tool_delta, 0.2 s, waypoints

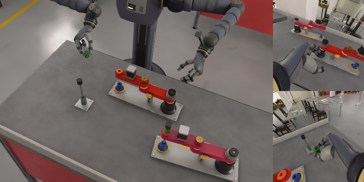R -203 878 974, 32 67 -67, -90 0 -43, 7, tips 15 33 124, 15 64 125, 6 45 63, -10 43 56, -22 42 51. L 274 935 904, -75 64 -13, -17 0 98, 56, tips 15 -11 124, 24 -82 126, 6 -82 125, -10 -40 66, -22 -40 59. Base. Camera 1077, 4 77 64, 100 -5 0

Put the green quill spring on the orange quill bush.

R530466527504500497493t501513496i502487496m500500500r500499500l501499501 L499500500500500500499t500500500i500501500m500500500r500500499l500500500 B500500500
